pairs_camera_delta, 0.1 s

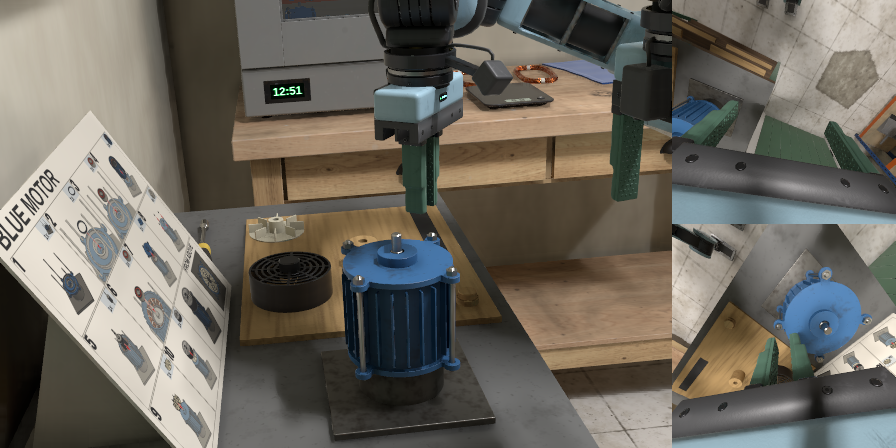R 89 -28 824, 5 93 36, -50 34 -80, 16. L 261 -12 617, 6 93 36, 29 33 -90, 110. Base. Camera 479, -6 -93 -36

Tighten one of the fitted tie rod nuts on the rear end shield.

R: position x=-39 y=-5 z=-6 rotation rx=-0.2 ry=-11.1 rz=-4.5 | L: position x=+0 y=+0 z=+0
